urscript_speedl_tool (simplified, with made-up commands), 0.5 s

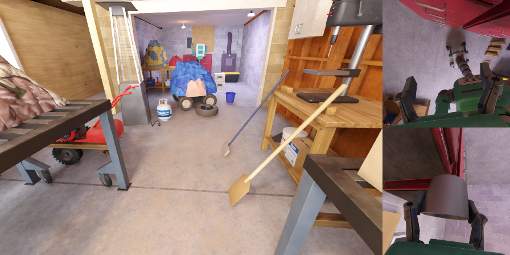R 393 49 8917, -56 77 32, -50 -1 -87, 80. L 59 -126 8700, 0 100 0, 94 0 34, 116. Base. Camera 1344, -1 43 90, 100 2 0

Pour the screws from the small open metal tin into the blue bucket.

right: speedl(in_tool([0.000, 0.000, 0.000, 0.00, 0.00, 0.00]), a=5)
right: rq_move(100)
left: speedl(in_tool([0.000, 0.001, 0.000, 0.00, 0.00, 0.00]), a=5)
left: rq_move(0)
set_base([-0.037, 0.246, 0.483])
